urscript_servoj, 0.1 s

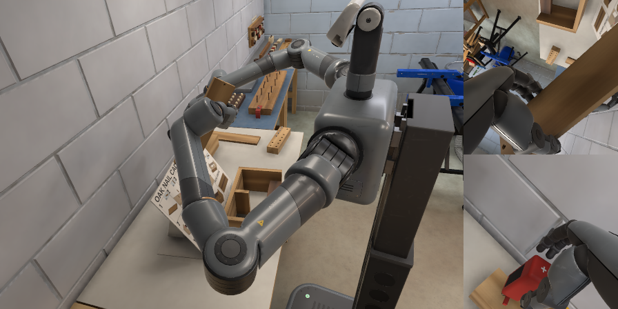R joints 83 64 -95 79 94 -29 12, 741 -268 227, 7 3 -100, 92 38 8, 68, tips 17 5 124, 27 89 125, 6 89 125, -16 89 121. L joints 29 79 -16 128 -57 44 23, 455 50 479, 73 -69 -1, 53 55 64, 69, tips 17 -6 124, 28 -92 125, 6 -91 125, -16 -89 121. Torso joints 781. Base. Camera -7 775 892, 41 -72 -57, -89 -44 -8
servoj([1.4408, 1.1084, -1.6627, 1.3756, 1.6393, -0.4994, 0.2149]) # right
rq_move(75) # right
set_thumb([0.017, 0.005, 0.124]) # right
set_index([0.027, 0.089, 0.125]) # right
set_middle([0.006, 0.089, 0.125]) # right
set_ring([-0.016, 0.089, 0.121]) # right
servoj([0.5085, 1.3845, -0.2713, 2.2302, -0.9923, 0.7641, 0.4010]) # left
rq_move(72) # left
set_thumb([0.017, -0.006, 0.124]) # left
set_index([0.028, -0.092, 0.125]) # left
set_middle([0.006, -0.091, 0.125]) # left
set_ring([-0.016, -0.089, 0.121]) # left
set_torso([0.781])
set_base([0.000, 0.000, 0.0000])

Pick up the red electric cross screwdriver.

servoj([1.4056, 1.0858, -1.6242, 1.3310, 1.7084, -0.5070, 0.0903]) # right
rq_move(74) # right
set_thumb([0.017, 0.004, 0.124]) # right
set_index([0.028, 0.089, 0.125]) # right
set_ring([-0.017, 0.089, 0.121]) # right
servoj([0.5098, 1.3855, -0.2713, 2.2302, -0.9926, 0.7645, 0.4009]) # left
rq_move(111) # left
set_thumb([0.019, -0.043, 0.118]) # left
set_index([0.026, -0.067, 0.124]) # left
set_middle([0.006, -0.078, 0.123]) # left
set_ring([-0.016, -0.083, 0.121]) # left
